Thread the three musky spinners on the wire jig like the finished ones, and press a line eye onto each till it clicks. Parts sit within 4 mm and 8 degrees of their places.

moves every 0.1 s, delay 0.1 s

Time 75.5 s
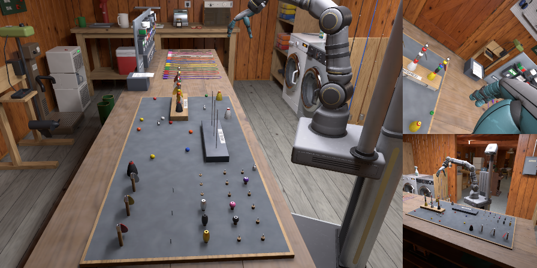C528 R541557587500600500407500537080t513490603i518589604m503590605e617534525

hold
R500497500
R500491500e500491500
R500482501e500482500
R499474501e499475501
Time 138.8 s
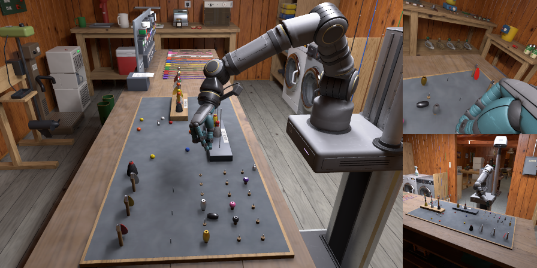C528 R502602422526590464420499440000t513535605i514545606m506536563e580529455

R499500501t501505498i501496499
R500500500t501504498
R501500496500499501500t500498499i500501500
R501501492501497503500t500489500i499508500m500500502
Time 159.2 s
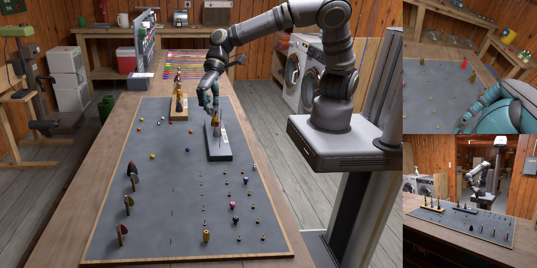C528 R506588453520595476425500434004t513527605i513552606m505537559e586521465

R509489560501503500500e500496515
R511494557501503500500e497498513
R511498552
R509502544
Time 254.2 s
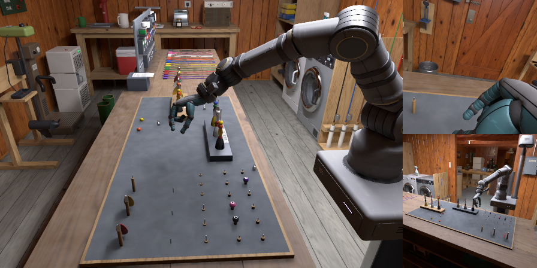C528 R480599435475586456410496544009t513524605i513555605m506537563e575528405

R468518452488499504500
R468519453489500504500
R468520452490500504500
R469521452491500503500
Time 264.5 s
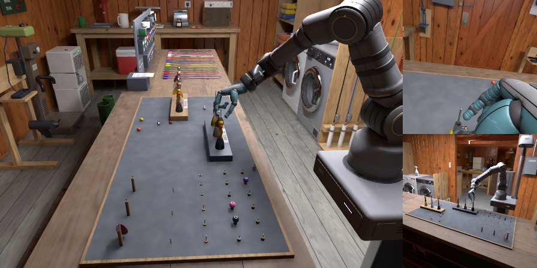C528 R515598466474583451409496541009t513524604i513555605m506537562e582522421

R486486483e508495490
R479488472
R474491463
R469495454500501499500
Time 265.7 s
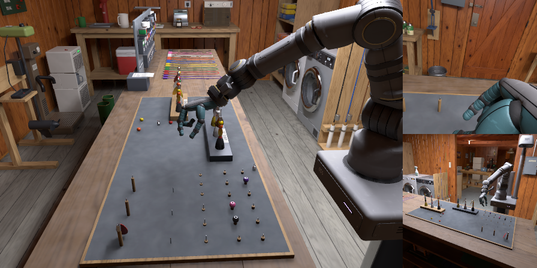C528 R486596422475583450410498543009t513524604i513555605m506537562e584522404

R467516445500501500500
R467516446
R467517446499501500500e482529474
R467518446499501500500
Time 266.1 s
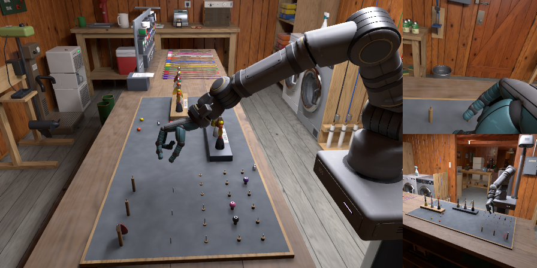C528 R474602402475583451410499544009t513524604i513555605m506537562e577529395

R467518446
R468518449
R470519453
R476520461
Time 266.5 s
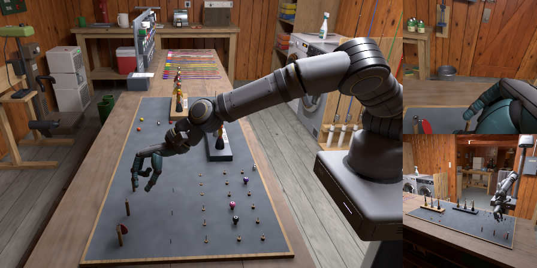C528 R462609382475583450411500545009t513524604i513555605m506537562e570542386

R482520470
R489518481
R493514489
R497508495
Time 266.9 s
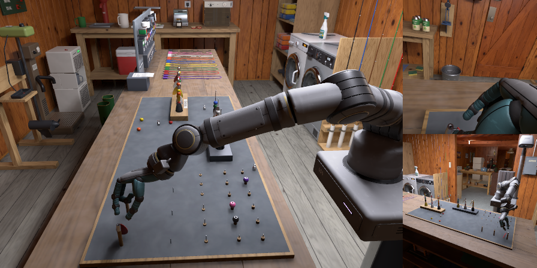C528 R455616370475583450411500545009t513524604i513555605m506537562e566555382

hold
R500500501
hold
hold
hold
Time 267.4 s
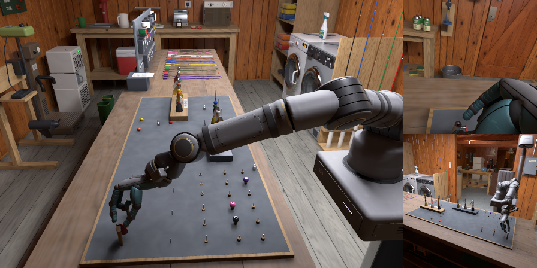C528 R454619368475583450411500545009t513524604i513555605m506537562e565557382

hold
R500499502
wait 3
R500502499
R499505497
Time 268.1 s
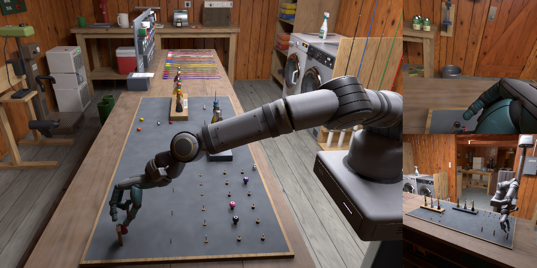C528 R454619369475583450411500545009t513524604i513555605m506537562e565557382

R499506496
R498505497t500502500i500498500
Rt500504500i500496500
R499502500
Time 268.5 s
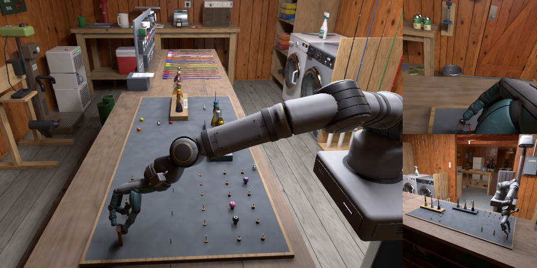C528 R453621367475583450411500545008t513525604i513554605m506537562e564558381

Rt500504500i500496500
Rt500504500i500496500
Ri501496500
Rt500504500i501496500
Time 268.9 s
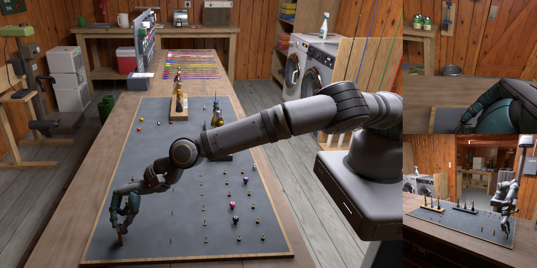C528 R453621367475583450411500545001t513529604i513550605m506537562e564559382

Rt500501500i500499500
R500499500t500502499i500497499m500500499
R500495500m500500498
R500489501t501504499i501495499m500500497
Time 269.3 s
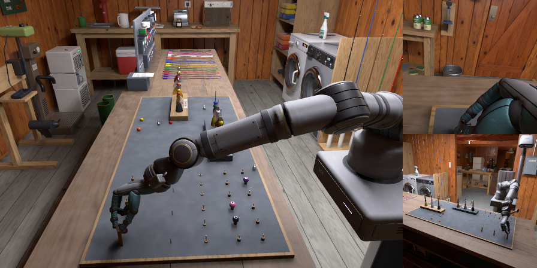C528 R453621367475583450411500545000t513530604i513548605m506537562e564559382

R502484505i501496499
R504481510
R508479520t500504499m500500499e506480503
R512478531i500497499
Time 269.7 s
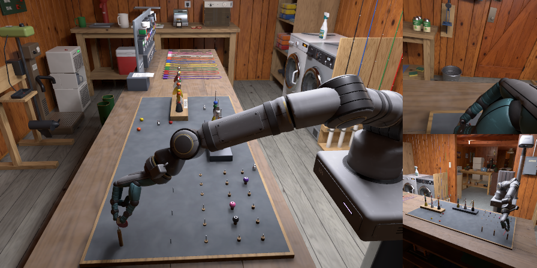C528 R454616369475583450411500545000t513530604i514548605m506537559e565556382

R516477542501500499500
R519477549
R522477554502500500500
R523477556502500500500e514467521
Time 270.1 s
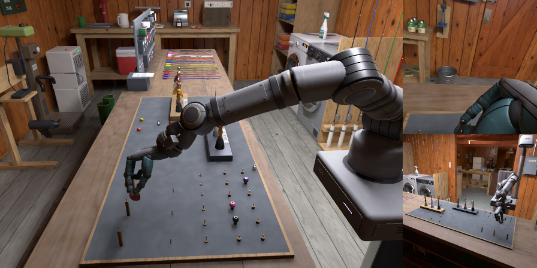C528 R460607384475583451411499545000t513530604i513548605m506537559e569545386

R523478557502500500500e513472520
R523479557502500499500
R523480558503500500500
R524481558
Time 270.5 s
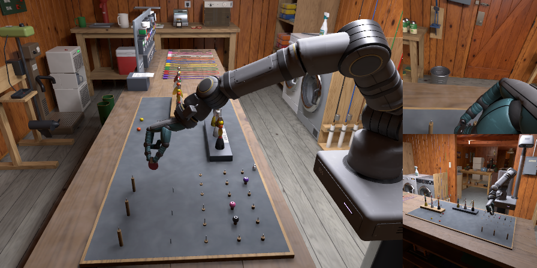C528 R469599404475585453411498545000t513530604i513548605m506537559e574533394

R524482558503499500500
R524483558
R523484558503500499500e507490518
R523485558e505493517
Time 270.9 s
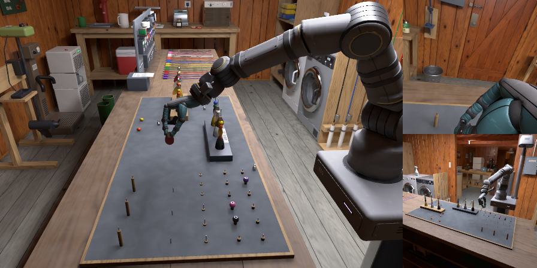C528 R478593426474586456410496544000t513530604i513548605m506537559e578526403

R523486558503500500500e502495517
R522488560
R522489560503499500500
R521491560
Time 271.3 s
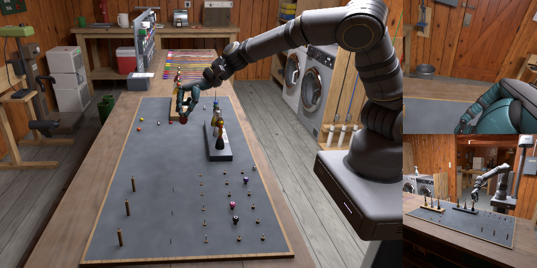C528 R486588447474587458410495544000t513530604i513548605m506537559e579524409

R520492560503500500500
R520494561503500500500
R521495561503500500500
R522496561e487513528
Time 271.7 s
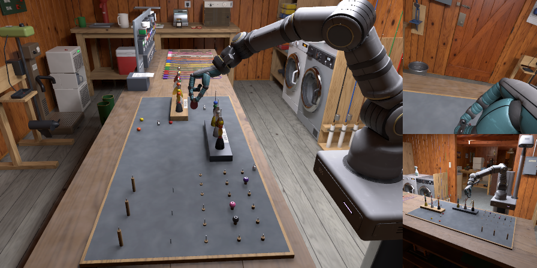C528 R493586466474588461410493543000t513530604i513548605m506537559e577525418

R522497560502500500500e487515530
R522498559502500500500e489516532
R521499554502500500500e492515533
R520501548
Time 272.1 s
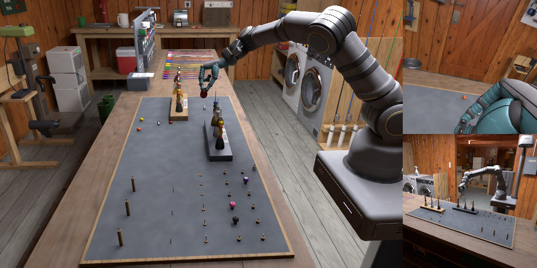C528 R502584491475590463410492543000t513530604i513548605m506537559e572530429

R518503539
R515504530
R513506523
R512508518501500500500
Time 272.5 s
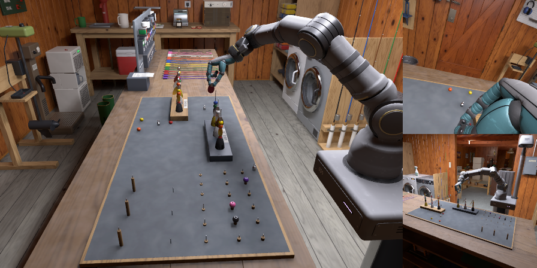C528 R509585505475590464410492543000t513530604i513548605m506537559e571535439

R509509512
R505510506
R502507502
hold
